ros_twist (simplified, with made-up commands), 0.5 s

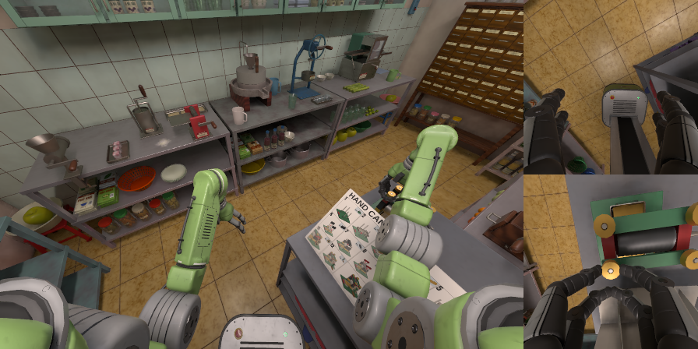R 526 -483 174, 0 0 -100, -90 -44 0, 19, tips 18 -17 146, 18 18 146, -18 5 145, -18 -5 145. L 435 148 88, 0 0 -100, 0 -100 0, 126, tips 18 74 147, 18 -74 147, -18 -74 147, -18 74 147. Base. Camera 114 -1 713, 69 1 -72, 1 -100 0

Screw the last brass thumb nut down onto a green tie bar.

right_twist: {linear: {x: 0.013, y: 0.003, z: 0.000}, angular: {x: -0.01, y: 0.01, z: -0.71}}
right_gripper: {position: 0.004}
right_thumb: {thumb_x: 0.000, thumb_y: 0.009, thumb_z: -0.007}
right_index: {index_x: 0.000, index_y: -0.009, index_z: -0.011}
right_middle: {middle_x: 0.000, middle_y: -0.009, middle_z: -0.011}
right_ring: {ring_x: 0.000, ring_y: 0.009, ring_z: -0.011}
left_twist: {linear: {x: 0.000, y: 0.000, z: 0.000}, angular: {x: 0.00, y: 0.00, z: 0.00}}
left_gripper: {position: 0.126}
left_thumb: {thumb_x: 0.000, thumb_y: 0.000, thumb_z: 0.000}
left_index: {index_x: 0.000, index_y: 0.000, index_z: 0.000}
left_middle: {middle_x: 0.000, middle_y: 0.000, middle_z: 0.000}
left_ring: {ring_x: 0.000, ring_y: 0.000, ring_z: 0.000}
cmd_vel: {linear: {x: 0.000, y: 0.000}, angular: {z: 0.000}}
